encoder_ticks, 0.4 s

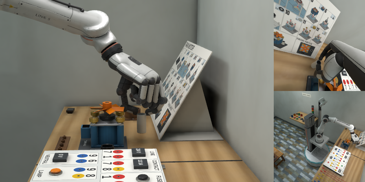R joints -25 9 101 -47 53 45, 643 195 76, 1 0 -100, 97 -26 1, 9, tips 24 43 155, 25 85 157, 9 62 94, -14 58 84, -30 58 75. Torso joints 302. Base. Camera 672 -1046 390, -4 98 -19, 100 4 0
1763,2146,3195,1509,2648,2558,9,24,43,155,25,85,157,9,62,94,-14,58,84,-30,58,75,302,0,0,2048

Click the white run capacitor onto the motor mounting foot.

1853,2146,3113,1599,2673,2367,0,25,48,153,26,81,155,9,64,89,-14,60,80,-30,59,73,302,0,0,2048
